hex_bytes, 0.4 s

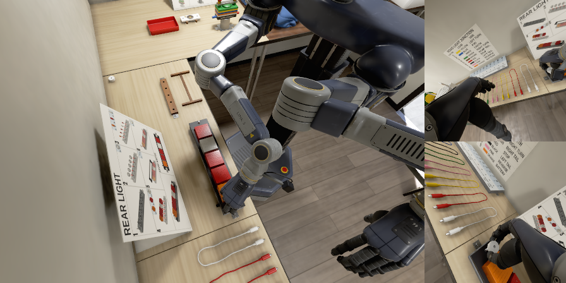R 106 716 166, -1 100 0, -66 0 -76, 20, tips 15 29 124, 24 63 125, 6 65 126, -10 43 56, -22 42 51. L 333 493 47, 0 100 0, 79 0 61, 96, tips 15 12 123, 21 -106 124, 4 -106 125, -13 -107 122, -28 -104 102. Base. Camera 792, 4 87 49, 100 -4 0

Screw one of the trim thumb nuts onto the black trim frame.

8137FF8118047FE7F2F358008008008008008008008008008008008008008008008067FF7FE800800800000800800800800800800800800800800800800800800800800800800
